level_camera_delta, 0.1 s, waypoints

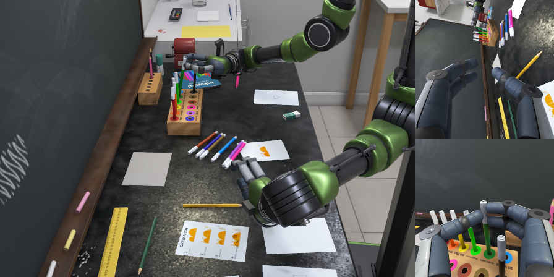R -86 580 1346, -94 -18 -30, -31 6 95, 3, tips 0 -10 129, 12 10 130, -12 10 130. L 62 590 782, -33 15 93, 12 99 -12, 22, tips 0 20 146, 12 -19 147, -12 -18 146. Base. Camera 734, -1 54 84, 100 2 0

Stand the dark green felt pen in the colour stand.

R500505499500500500497t500503499i500498499m500498499 L500500499500500500499t500499500i500500500m500500500 B500501500
